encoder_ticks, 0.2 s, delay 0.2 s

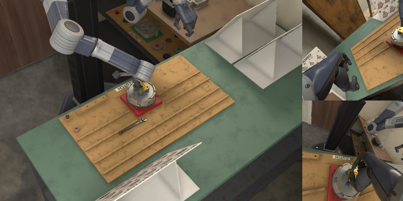R joints 13 86 -121 61 -39 76 61, 426 -45 109, -3 2 -100, -86 50 4, 2, tips 18 34 106, 19 57 108, 6 45 65, -10 42 58, -22 41 52. L joints -4 3 25 136 12 -103 -15, 363 259 202, 0 0 -100, -100 0 0, 24, tips 16 -20 106, 16 -74 108, 6 -44 74, -10 -40 66, -22 -39 59. Torso joints 632. Base. Camera 1306 -699 1303, -49 42 -76, 61 79 3
2196,3023,676,2741,1604,2915,2746,2,18,34,106,19,57,108,6,45,65,-10,42,58,-22,41,52,2007,2080,2333,3595,2186,877,1878,24,16,-20,106,16,-74,108,6,-44,74,-10,-40,66,-22,-39,59,632,0,0,2048

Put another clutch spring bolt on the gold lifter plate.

2193,3019,676,2733,1603,2915,2743,0,18,37,104,19,54,106,6,44,65,-10,41,58,-21,41,52,2007,2080,2333,3594,2185,877,1878,24,16,-20,106,16,-74,108,6,-44,74,-10,-41,66,-21,-39,60,632,0,0,2048
